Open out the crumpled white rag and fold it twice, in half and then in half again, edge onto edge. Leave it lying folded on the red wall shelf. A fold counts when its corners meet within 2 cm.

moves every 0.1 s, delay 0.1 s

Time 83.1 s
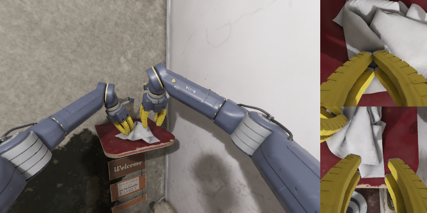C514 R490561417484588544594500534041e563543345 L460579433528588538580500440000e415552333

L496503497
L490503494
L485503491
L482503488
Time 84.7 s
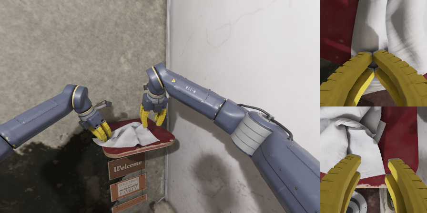C514 R490561417484588544594500534041e563543345 L437579417528588538580500440000e385558322

L496484497500498497513
L494482495500493489500
L488489492498487478526
L483497490496483470500e472540483
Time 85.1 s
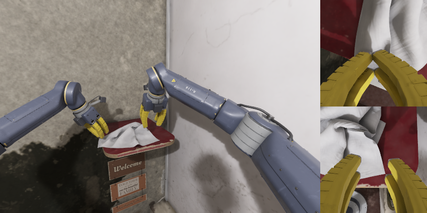C514 R490561417484588544594500534041e563543345 L434574415535585539583491446000e382557321

L481499488494481465539e471550480
L481501487492481463500
L480502487490483462525
L482504489489486461500
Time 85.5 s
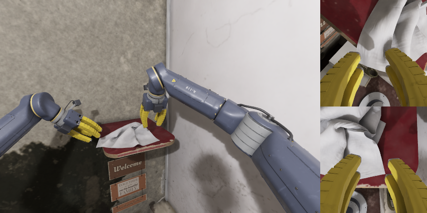C514 R490561417484588544594500534041e563543345 L426573410561565545579445472044e370575312

L485508490489489460506
L489515493489492459500
L493521496490496459500e513566484
L496521497492499464500e520558488
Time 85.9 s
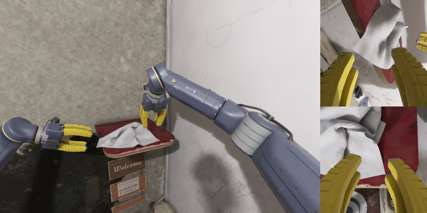C514 R490561417484588544594500534041e563543345 L421577406582530548538408494056e366598304

L498518498493500471500
L498510499496500482500
L500505500
L500501500500500498500
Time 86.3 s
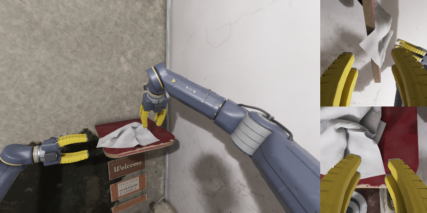C514 R490561417484588544594500534041e563543345 L419583405588504547504400502056e373617300

hold
L500500500500500500507
L505501503
L511504506
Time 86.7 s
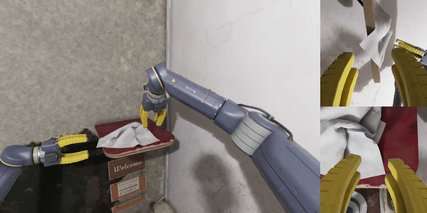C514 R490561417484588544594500534041e563543345 L419584405588503547503400502056e374618299

L518505509
L523504512
L519499510
L509494505
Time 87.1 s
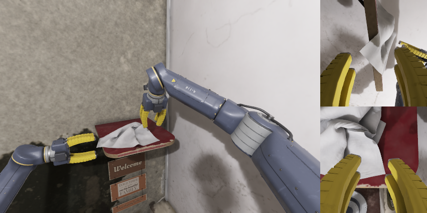C514 R490561417484588544594500534041e563543345 L427585410588503547503400502064e378618303

L501487500
L498481499500500500490
R500501501 L500482500
R499502502500500500486 L504488502500500500476
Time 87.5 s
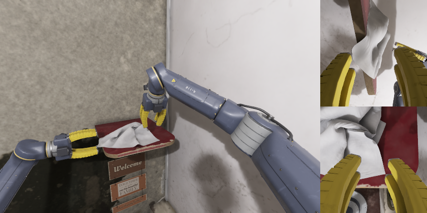C514 R490561417484588544594500534041e563543345 L428579410588503547503400502064e378616305

R497506505499499500500 L507495503
R495510507499499499476 L506500503500500500463
R493513509499499499500 L503503502
R492513510499498499465 L501503501500500500471
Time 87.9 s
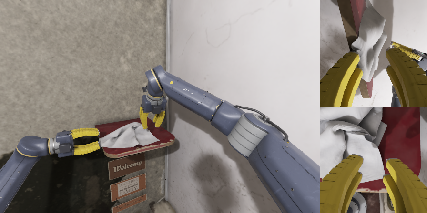C514 R488564419484589543594500535030e561544345 L430577411588504547503400502033e379614306

R493513511498498500500 L502503501
R493514510498498500500 L502503502500500500481
R493513509 L502503501
R495511508499499499500 L501502501
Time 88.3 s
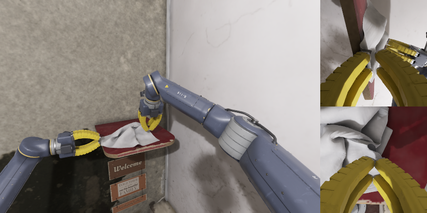C514 R485570424483590540593500538000e555547346 L431579412588504547503400502001e380615307

R497507506499499499500
R498503503
L501500500
hold
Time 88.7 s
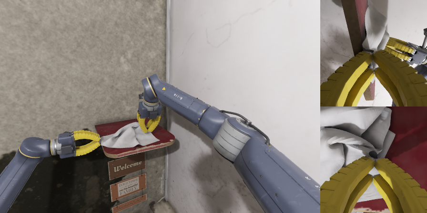C514 R484572426484591539592500539000e551548346 L431579412588504547503400502000e380615307

hold
L500500500500500500521
L499500499
L497500498500500500540
L495499498500500500540
L495498498500500500540
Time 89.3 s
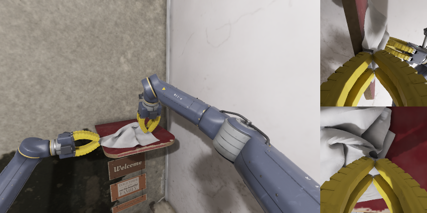C514 R484572426484591539592500539000e551548346 L431579411588504547503400502003e380615306

L495497497500500500540
L495497497
L495498498
L496498498
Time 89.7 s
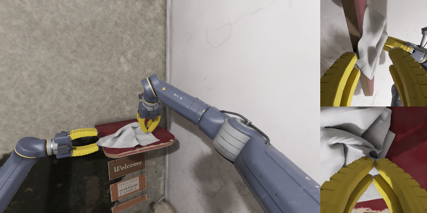C514 R484572426484591539592500539000e551548346 L429578410588504547503400502050e378614305

L498498498
L498499499
L499500500
hold
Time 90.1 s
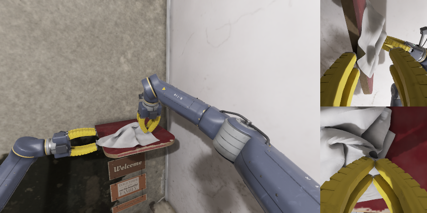C514 R484572426484591539592500539000e551548346 L428577410588504547503400502050e377614305

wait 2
L499506500500500500495
L499513500
L498517500
L498515500e504509498
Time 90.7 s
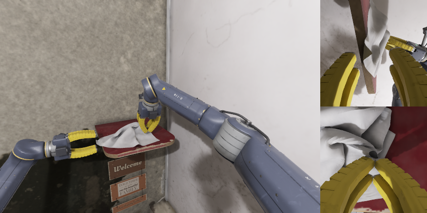C514 R484572426484591539592500539000e551548346 L427581410588504547503400502050e377615304

L499509500
hold
hold
L499500500
hold
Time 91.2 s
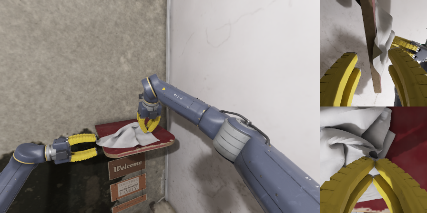C514 R484572426484591539592500539000e551548346 L427584410588504547503400502046e378618304

hold
hold
L506500503
L511500506
L513502507
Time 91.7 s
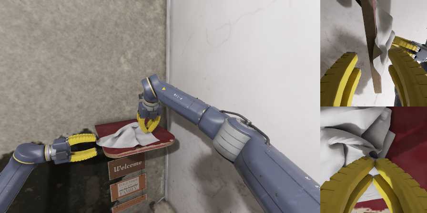C514 R484572426484591539592500539000e551548346 L427584410588504547503400502046e379618304

L510505505
L504508502
L497510498500500500494
L493509496
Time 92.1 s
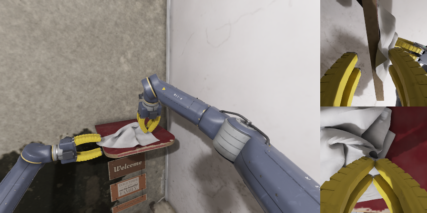C514 R484572426484591539592500539000e551548346 L431586412588504547503400502046e381618305

L493505496500500500481
hold
L499498500500500500484
L500496500
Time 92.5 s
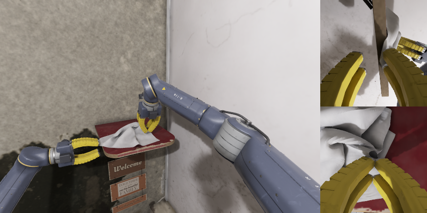C514 R484572426484591539592500539000e551548346 L429588411588504547503400502029e380619304

L499494500500500500477
L499493500
L500493500
L500494499
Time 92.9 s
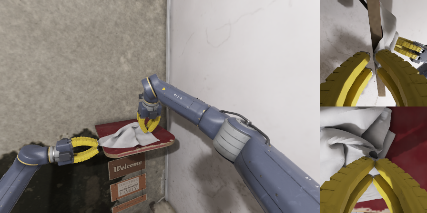C514 R484572426484591539592500539000e551548346 L429586411588504547503400502001e380618304

L499495499
L499496500
hold
hold
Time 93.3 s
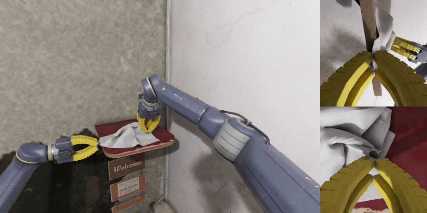C514 R484572426484591539592500539000e551548346 L429584411588504547503400502000e379617304

hold
hold
hold
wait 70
R500504500 L501497500500500501500
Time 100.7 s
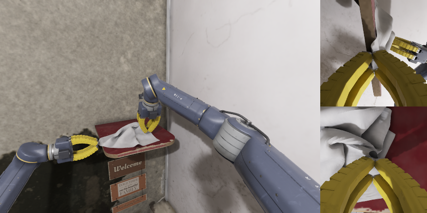C514 R484572426484591539592500539000e551548346 L429584411588504547503400502000e379617305

R500508500 L501492499499500502500
R500514500 L501487499498500503500
R500516500 L502484499498500504500
R500515500 L505483498497499505500
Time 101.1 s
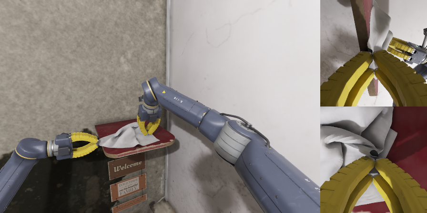C514 R484576426484591539592500539000e552550346 L429580411588507547506400503000e378615305

R501510500 L508484498496498506500
R501505497 L510485497496497508500
R503503495 L512489497496496508500
R505502489 L512493495496497506500
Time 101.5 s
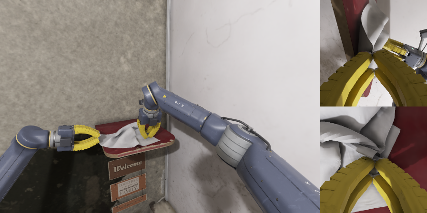C514 R484580425484591539592500539000e554553347 L433573410585518549516402509000e375608307

R507503484 L511497494497498505500
R509503482 L509498493498499504500
R510503481 L509499493498499504500
R510503481 L509499494498499504500
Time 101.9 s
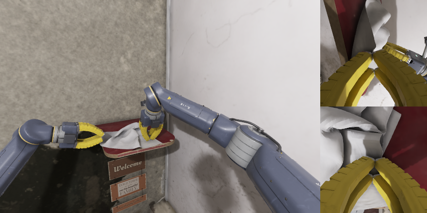C514 R487580419484590540592500538000e561554347 L437572407582526551522403514000e373605307

R510503480 L510498493498499503500
R509503481 L510498493497499503500e501498502
R508502482 L509499494497499503500
R507498486 L507499496
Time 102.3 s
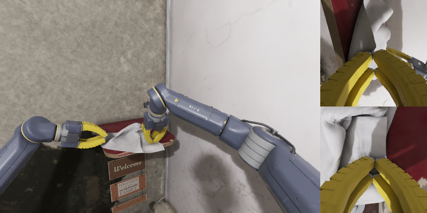C514 R491579411484590540592500538000e570554346 L441571404580532551527405518000e373603307

R505493491499500501500 L504500498500500502500
R503485494498503506500 L501500499
R503480494497507513516
R502484494494513524500
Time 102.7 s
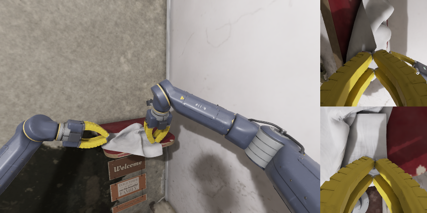C514 R493575407480590539593506536000e574554346 L443571403579534551529406518000e373602307

R501491494490518533528e521550499
R503496495486520538500
R503496495484519540540
R504496494483518540500
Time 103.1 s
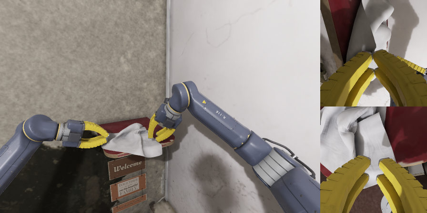C514 R494571404449578535585552507018e582570345 L443571403579534551529406518000e373602307

R507498492485516539529
R518504488495514538500e524579472
R528510483505514536518e542582457
R532519482511514533500e545580446
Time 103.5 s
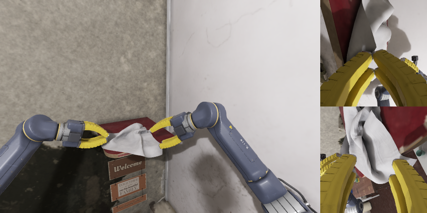C514 R500571400421546541543589483059e589600338 L443571403579534551529406518000e373602307

R527527483513512529500e535576440
R519529487512509521500e517564447
R512526491509506514500e502550458
R505517496505503508500
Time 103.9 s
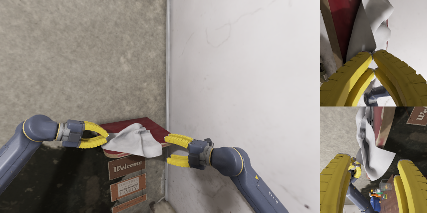C514 R510581394419509559507600495071e603630315 L442571403579534551529406518000e373602307

hold
hold
hold
hold
R500500500
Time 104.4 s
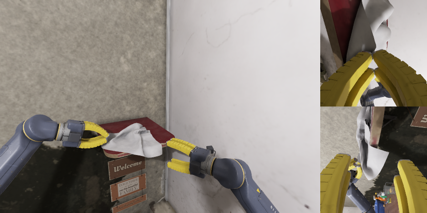C514 R511584394420504560503600498071e602638309 L443571403579534551529406518000e373602307

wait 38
R491504503
R482507506
R475506511
R475503514
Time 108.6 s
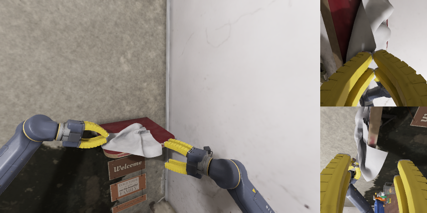C514 R507586395420504560503600497071e599639310 L443571403579534551529406518000e373602307

R475502516
R477499516
R484494511500501500500
R492490504
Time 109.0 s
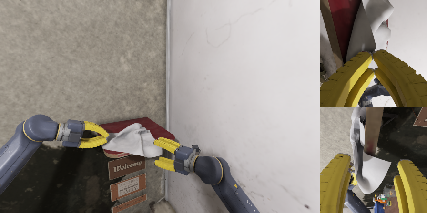C514 R497587401420503560503600498071e589638316 L443571403579534551529406518000e373602307

R500489495
R505489490
R507488489
R506487489
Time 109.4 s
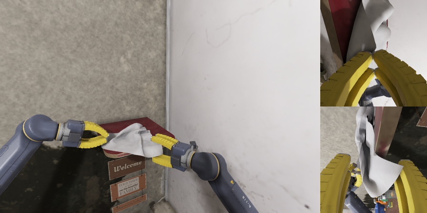C514 R495583400420504561503600498071e587637317 L443571403579534551529406518000e373602307

R504485491
R503484494500500500486
R502488498
R500494500500500500470
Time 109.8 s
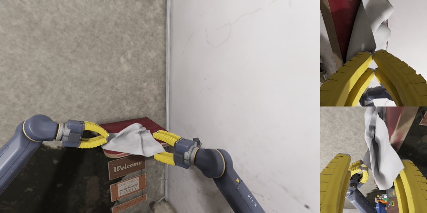C514 R497576397421504561503600498071e589634319 L443571403579534551529406518000e373602307

R499499502
R499503502500500500460
R499506502500500500469e503501498
R499507501500500500467
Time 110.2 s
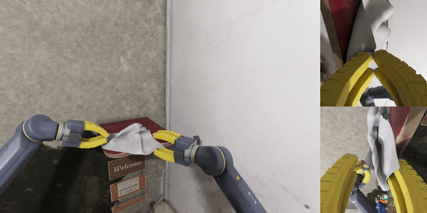C514 R497575397421504561503600498045e589634319 L443571403579534551529406518000e373602307

R500507501
R499508501500500500482
R499507501
R499506501
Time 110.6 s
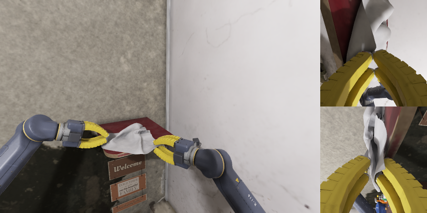C514 R497578398421504561503600498007e590635318 L443571403579534551529406518000e373602307

R500504501
hold
hold
hold
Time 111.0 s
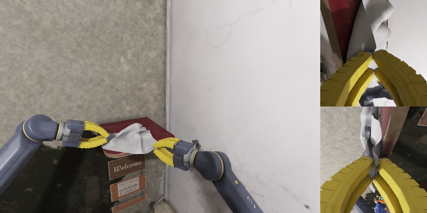C514 R497580398421504561503600498000e590636317 L443571403579534551529406518000e373602307

hold
hold
hold
hold
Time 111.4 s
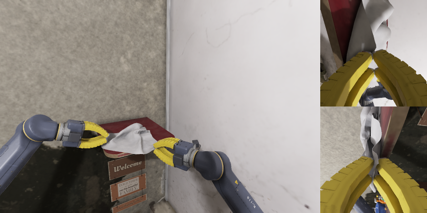C514 R497580398421504561503600498000e590636317 L443571403579534551529406518000e373602307

hold
hold
hold
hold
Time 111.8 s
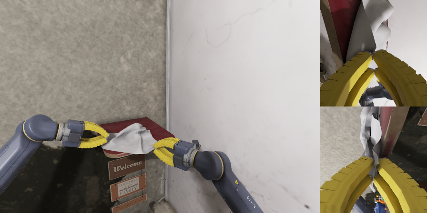C514 R497580398421504561503600498000e590636317 L443571403579534551529406518000e373602307

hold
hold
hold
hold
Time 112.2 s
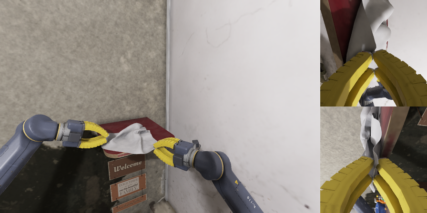C514 R497580398421504561503600498000e590636317 L443571403579534551529406518000e373602307

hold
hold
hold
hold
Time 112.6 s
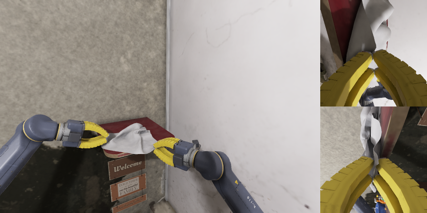C514 R497580398421504561503600498000e590636317 L443571403579534551529406518000e373602307

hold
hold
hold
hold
